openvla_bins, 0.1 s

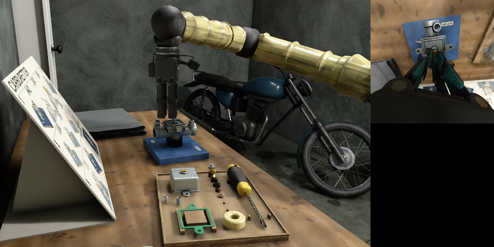R -49 -35 906, -2 96 28, -6 28 -96, 13. Camera 1164, 1 -96 -28

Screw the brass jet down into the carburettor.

129 129 125 129 89 117 30
